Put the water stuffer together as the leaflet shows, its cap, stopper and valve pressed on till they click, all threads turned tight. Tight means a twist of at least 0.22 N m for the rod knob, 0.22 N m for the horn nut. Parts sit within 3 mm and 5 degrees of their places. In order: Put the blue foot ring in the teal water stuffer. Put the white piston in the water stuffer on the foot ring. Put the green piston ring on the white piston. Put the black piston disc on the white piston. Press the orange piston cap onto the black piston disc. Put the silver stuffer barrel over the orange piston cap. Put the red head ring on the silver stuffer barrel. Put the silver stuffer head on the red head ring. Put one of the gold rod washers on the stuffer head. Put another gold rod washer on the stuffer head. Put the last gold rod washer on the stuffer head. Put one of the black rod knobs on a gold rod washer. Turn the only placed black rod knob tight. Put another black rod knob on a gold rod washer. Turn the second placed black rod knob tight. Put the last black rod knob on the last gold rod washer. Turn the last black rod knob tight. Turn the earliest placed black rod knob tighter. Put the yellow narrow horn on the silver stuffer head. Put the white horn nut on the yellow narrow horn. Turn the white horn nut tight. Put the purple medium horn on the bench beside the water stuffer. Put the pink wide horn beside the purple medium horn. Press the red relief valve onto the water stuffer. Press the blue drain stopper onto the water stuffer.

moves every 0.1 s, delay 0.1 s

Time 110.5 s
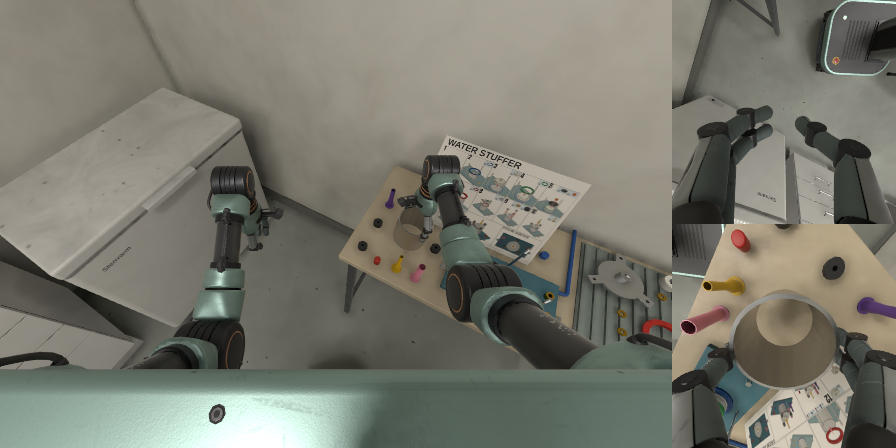C557 R564674365501600500482500598100t500441646i512559647m488558647e561609286 L446662343500600500500500400024t500521645i512480646m488480647e446621265 E500557

R538467474
R538471474
R537471474
R538470473
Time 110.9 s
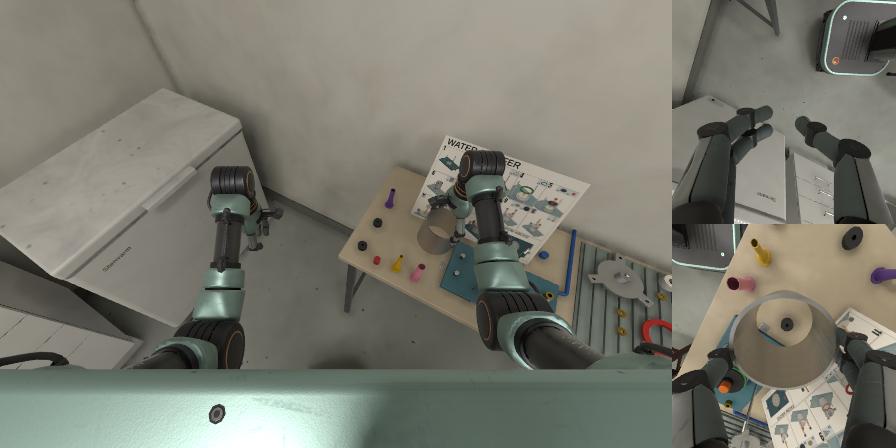C557 R579661354500600500483500599100t500441646i512559647m488558647e573614277 L446662343500600500500500400024t500521645i512480646m488480647e445621265 E500557

R536470474
R537471473
R539472472
R540476471
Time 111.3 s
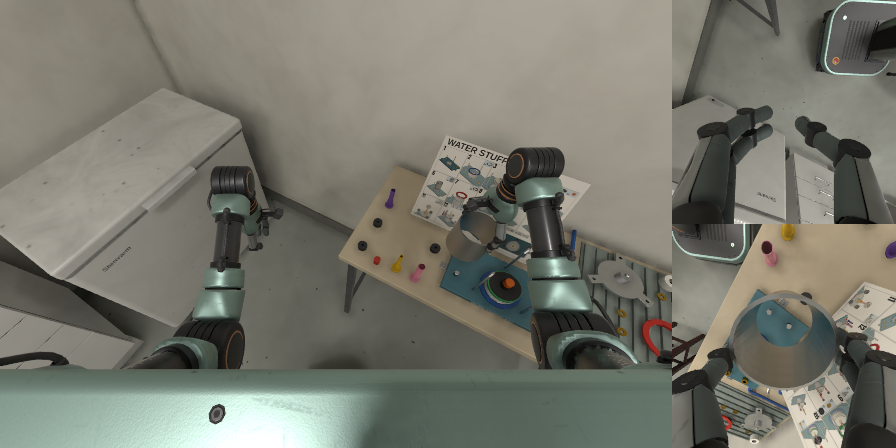C557 R596649343500600500483500599100t500441646i512559647m488558647e592612267 L446662343500600500500500400024t500521645i512480646m488480647e445621265 E500557

R541480470
R541487470
R541492470
R535500474
